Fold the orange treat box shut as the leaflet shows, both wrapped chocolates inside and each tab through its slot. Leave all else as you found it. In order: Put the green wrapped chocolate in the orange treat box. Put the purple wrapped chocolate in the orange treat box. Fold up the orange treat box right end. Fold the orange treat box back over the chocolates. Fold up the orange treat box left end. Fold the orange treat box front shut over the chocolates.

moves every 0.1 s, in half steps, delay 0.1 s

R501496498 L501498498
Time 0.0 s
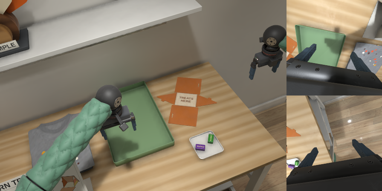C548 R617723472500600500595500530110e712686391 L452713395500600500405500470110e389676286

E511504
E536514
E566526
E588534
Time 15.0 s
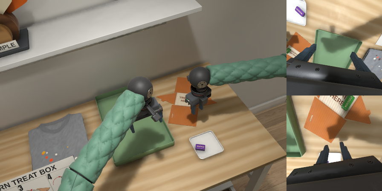C548 R536741436500600500582500557036e663686437 L479713402500600500407500464110e424676290

R502500436500464500500e486502500
R502502436500464500500
R502502436500464500500
R502500439500466500500
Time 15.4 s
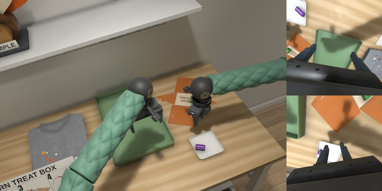C548 R536742422500600500563500577036e661686437 L479713402500600500407500464110e424676290

R503502438500466500500
R504504439499464501500
R502502439497464500500e477510500
R502502445499464499500
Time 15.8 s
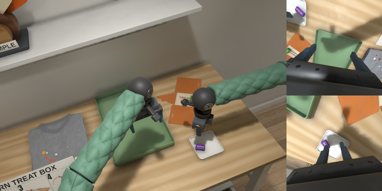C548 R536742411500600500544500590036e659688438 L479713402500600500407500464110e424676290

R503500452500466500500
R504500473500480500500
R503498492
R501498499
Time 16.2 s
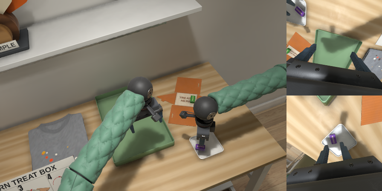C548 R536743400500600500519500598036e656688437 L479713402500600500407500464110e424676290

hold
R501500499
R497518497
R494536497
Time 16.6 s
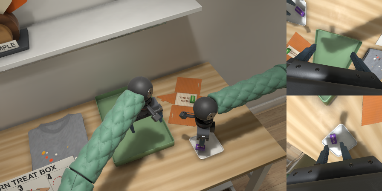C548 R536744400500600500518500598036e656688437 L479713402500600500407500464110e424676290

R496546499
R500546497
R503538497e496522501
R503526497
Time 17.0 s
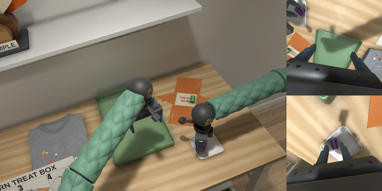C548 R535753399500600500519500598036e654694438 L479713402500600500407500464110e424676290

R503510500
R501502499
hold
hold
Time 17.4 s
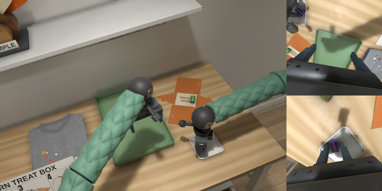C548 R535757399500600500519500598036e654695438 L479713402500600500407500464110e424676290

R503496500500500500497 L501496499500500500460
L503496497500500500460
L504496499500500500460
R501496499501500501497 L503498500500500500460
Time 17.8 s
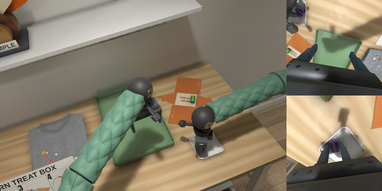C548 R535757399500600500519500598033e654695438 L479713402500600500407500464092e424676290

L503498500500500500460
R501498499500500500497 L501496499500500500463
hold
R501498499500500500497
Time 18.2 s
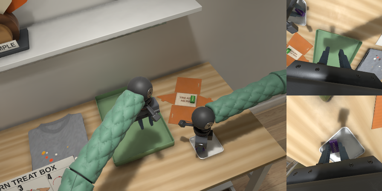C548 R535757399500600500519500598027e654695438 L479713402500600500407500464030e424676290

hold
R503496500500500500497
hold
hold
R503494497 L504498501500498500500
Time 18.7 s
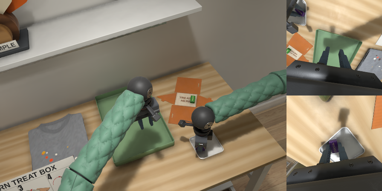C548 R535757399500600500519500598024e654695438 L479713402500600500407500464030e424676290

R501478499 L511506514497490494500
R501458501 L517514531496482487500
R501440507 L522522548496478484500
R501430518 L528528560494476483500
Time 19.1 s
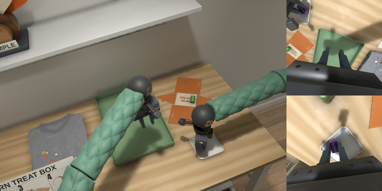C548 R535754399500600500519500598024e655693438 L480715404504600498409503459030e425677293

R498436547 L529532567494478483500e518512567
R494446576500502500500 L529534569493478484500
R491464593e506494500 L529532569493478484500
R492480600e503500500 L529534569493478484500
